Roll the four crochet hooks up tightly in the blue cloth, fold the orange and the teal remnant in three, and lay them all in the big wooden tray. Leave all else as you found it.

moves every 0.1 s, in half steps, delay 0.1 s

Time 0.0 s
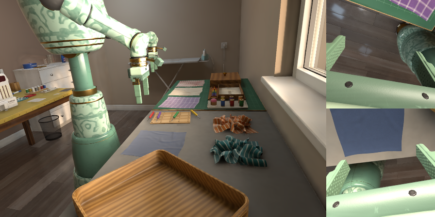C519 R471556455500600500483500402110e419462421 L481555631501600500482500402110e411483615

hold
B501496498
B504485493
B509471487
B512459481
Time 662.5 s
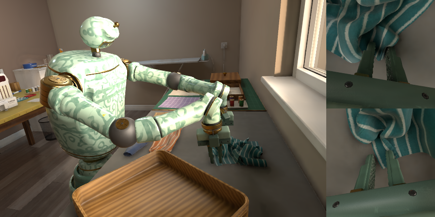C519 R534610415511599501598489482019e459564395 L547610451501600496402502520019e508553514

R504504500
R504504500502500499496 L503504501500500500495
R504502500 L503506501
R506502498500500500497 L503506501500500500497
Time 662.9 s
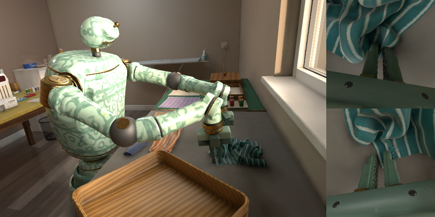C519 R535610415511599501598490482011e459564395 L547610451501600496402502520009e508553514

L503504501
R504502500500500500497 L502504499
R504504500 L503506498
R504504500
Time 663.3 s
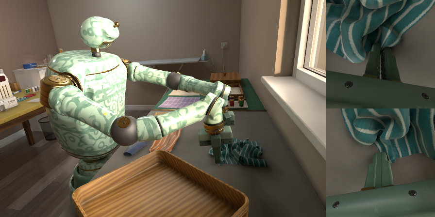C519 R536611415510599501598490482000e460563396 L548610451501600496402502520005e508553514

L503504501
hold
hold
L500506500
hold
hold
R500506500
hold
L500504500
hold
R500504500 L500506500
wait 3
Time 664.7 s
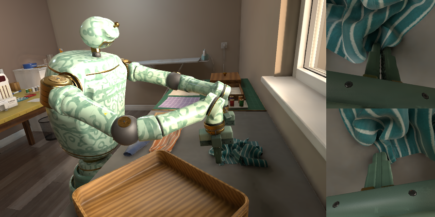C519 R536611415511599501598490482000e460563396 L548610451501600496402502520004e508553513

R500506500
hold
hold
R500504500
hold
hold
R500506500 L500504500
hold
L500506500
R500504500
hold
hold
R500506500
hold
hold
R500504500
hold
R500506500
hold
L500504500
R500504500
L500506500
hold
R500506500
hold
hold
hold
R500504500
hold
hold
R500506500
hold
hold
R500504500
hold
R500506500
hold
hold
R500504500
hold
R500506500
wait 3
R500504500500500504500
R502504499502500511500
R502504499505500516500
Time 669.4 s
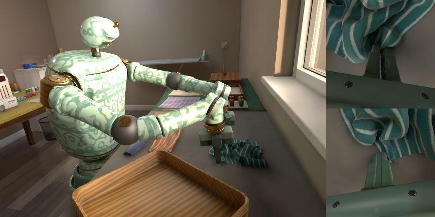C519 R536611415509600501598491482000e461563397 L548610451501600496402502520004e508553513

R500504500505500516500
R498504501503500512500
R496502500503500508500
R494502502
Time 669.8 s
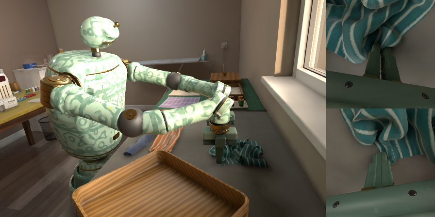C519 R536610415499600504598501482000e465559402 L548610451501600496402502520004e508553513

R491504501
R488502503
R484502505
R482502505
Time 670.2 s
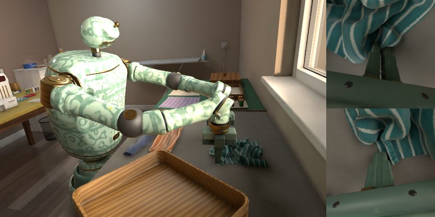C519 R535610415498600504598503482000e464560401 L548610451501600496402502520004e508553513

R479502504
R477502505
R474502504
R474502504
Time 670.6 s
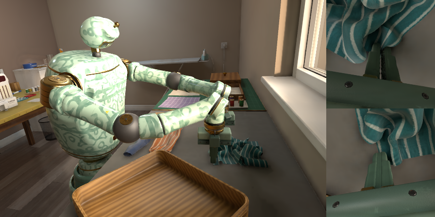C519 R531610416498600504598503482000e461562397 L548610451501600496402502520004e508553513

R479502504
R484502505
R490502504
hold
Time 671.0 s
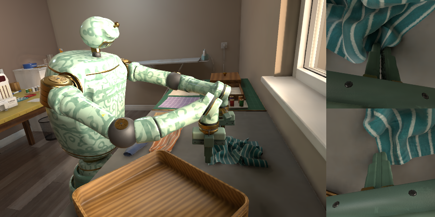C519 R526610417498600504598503482000e458564393 L548610451501600496402502520004e508553513

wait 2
R500498500
R500494500
R500488500
R499486498499502498516
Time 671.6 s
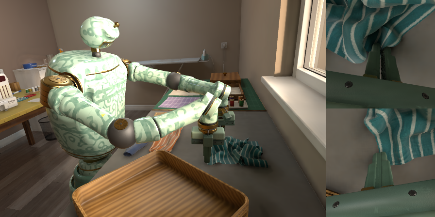C519 R526610417498600504598503482000e458564393 L548610451501600496402502520004e508553513

R503486498498502497500
R510490496498500497523
R512492497
R513494494501500497505
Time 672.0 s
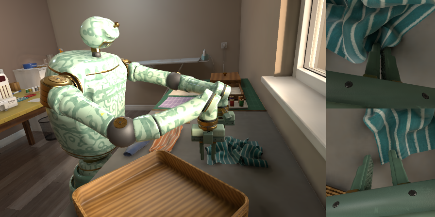C519 R527607417500600503598501481027e458562393 L548610451501600496402502520004e508553513

R512496493500500496500
R508498495
hold
hold
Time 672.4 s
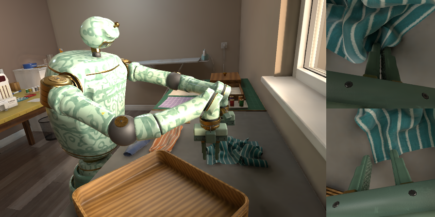C519 R529606416502600503598499481032e459562393 L548610451501600496402502520004e508553513

hold
hold
hold
R502502499
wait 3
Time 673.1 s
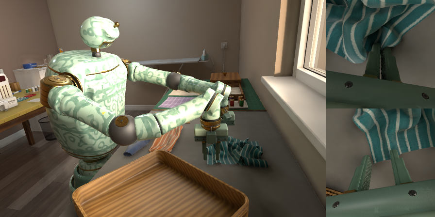C519 R529607415502600503598499481032e459562394 L548610451501600496402502520004e508553513

R498502501
R498504501
R500508500500502500500
R500510500500504500500
R500510500502504499500
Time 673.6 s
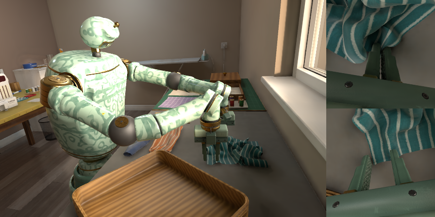C519 R529608415502600503598499481032e459562394 L548610451501600496402502520004e508553513

R498510501
R498508501500502500500
R500504500
hold
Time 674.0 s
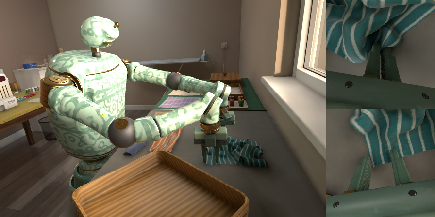C519 R529610416502600503598499479032e459563394 L548610451501600496402502520004e508553513

hold
R500500500 L500504500500500500497
R500506500
R500510500
R500508500
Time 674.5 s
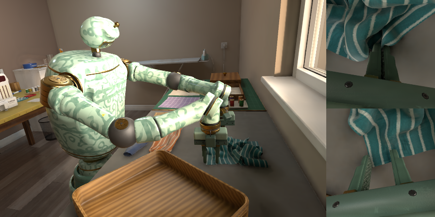C519 R529610416502600503598499479032e459564394 L548610451501600496402502520002e508553513

L500506500
R500506500 L500506500500500500504
R500506500499500498496
R500504500
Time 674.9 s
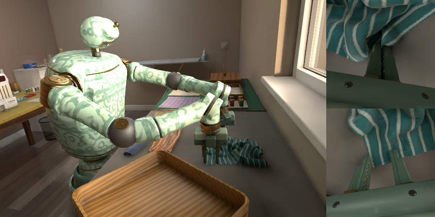C519 R529610416502600503598499478032e459564394 L548610451502600496402502520002e508553513

R500504500500500500495
hold
R500504500500500500497
hold
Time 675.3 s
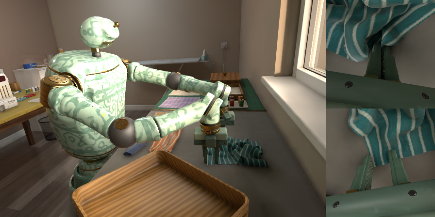C519 R529610416502600503598499478024e459564394 L548610451502600496402502520002e508553513

R502504499502500499495
hold
R502504499500500500496
R502506499
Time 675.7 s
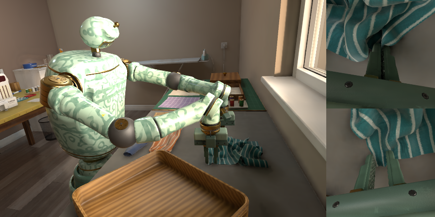C519 R529610416502600504598498478015e459564394 L548610451502600496402502520002e508553513

R503504501500500500496
hold
R502504499500500500497
hold
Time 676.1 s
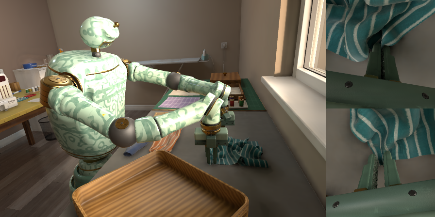C519 R530610416502600503598498478007e459564394 L548610451502600496402502520002e508553513

R502506499500500500497 L500504500
hold
R502504499 L500506500
hold
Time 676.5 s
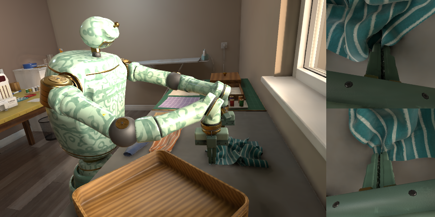C519 R530610415502600503598498478002e459564395 L548610451502600496402502520002e508553513

R500504500500500500497
hold
R500506500
R500506500500500500504
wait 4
R500492500501500497500 L498494504499500498500
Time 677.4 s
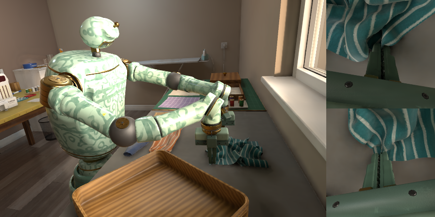C519 R530610415502600503598498478002e459563395 L548610451502600496402502520002e508553513

R502478499500502493500 L496480505498500497500
R504458500501502490500 L495458508496502493500
R502444499501504490500 L496444509495506492500
R502440499501504490500 L499440513496506493500
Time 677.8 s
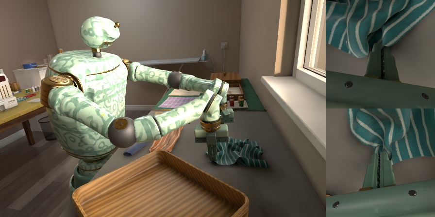C519 R531606415507600503597494477002e458562392 L548606452505600494402506521002e510552518

R505442497499504491500 L500442514497506495500
R505442497500504493500 L501442516497506492500
R506440498500504493500 L501440513497506492500
R504442500500504493500 L501440513498506494500
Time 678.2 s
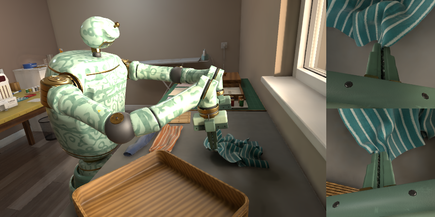C519 R532593415514599503596488474002e458557389 L548593455510599491404512525002e514547526

R506442498497504492500 L504440514498504494500
R507440500497504492500 L506442513496504493500
R507440503498502494500 L506442513497502492500
R507442503498502494500 L506442513497502492500
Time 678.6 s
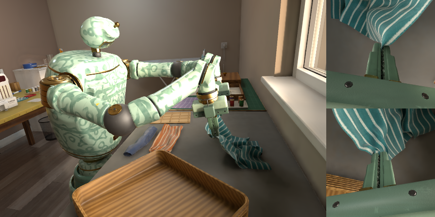C519 R533581414519598501594482472002e459550388 L549581457515598488406517528002e515541530

R507442503497502492500 L507442512498502494500
R507440503497502492500 L507440512498502494500
R507440503497502492500 L509440511497502492500
R507440503497502492500 L507440512497502492500
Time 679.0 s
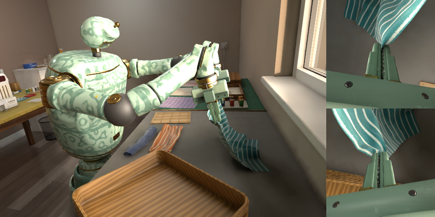C519 R535568415524597499593477471002e460542388 L551568460519597487407523529002e516534533

R508440505497502492500 L509440511497502492500
R507440503497502492500 L508440509497502492500
R506440501497500492500 L508440509497500492500
R507440500497500492500 L508440509497500492500
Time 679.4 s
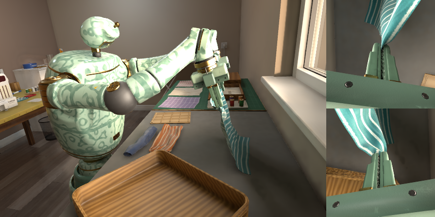C519 R537555415529596497591471470002e461535390 L553555462525596484409528530002e516528534

R507440503497500492500 L508440509497500492500
R507440503497500492500 L508440509497500492500
R506440501497500492500 L508442509497500492500
R504446500498500494500 L506446506498500494500
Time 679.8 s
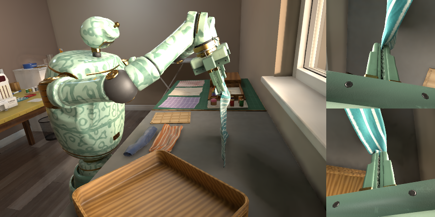C519 R538543416535594496589466471002e462527392 L555542464530594482411534529002e515521535

R504454502498500494500 L507454503498500494500
R503466501498500494500 L505466504
R502476499 L503476505500500496500
R500486500 L501488502
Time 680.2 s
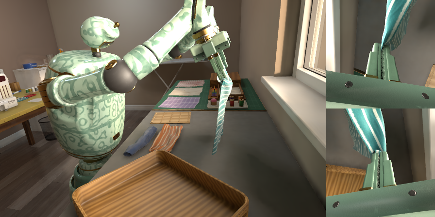C519 R539533416539592495588462471002e462521394 L556533465533592481412538529002e513516534

hold
hold
hold
hold
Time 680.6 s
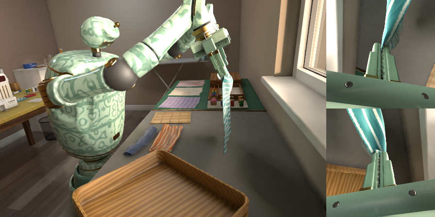C519 R540531416539592495588461471002e462520395 L557531465534592481412539529002e513515534

hold
hold
hold
hold
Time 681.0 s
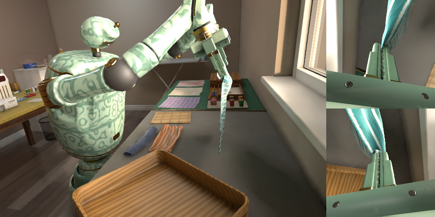C519 R540531416539592495588461471002e462520395 L557531465534592481412539529002e513515534

hold
hold
hold
hold
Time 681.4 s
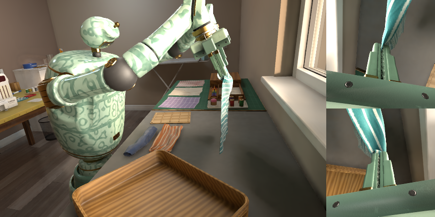C519 R540531416539592495588461471002e462520395 L557531465534592481412539529002e513515534

hold
hold
hold
hold
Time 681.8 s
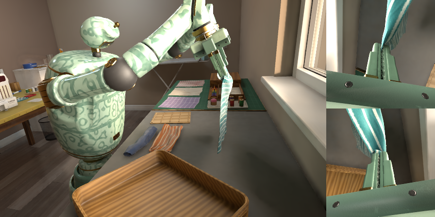C519 R540531416539592495588461471002e462520395 L557531465534592481412539529002e513515534

hold
hold
hold
hold
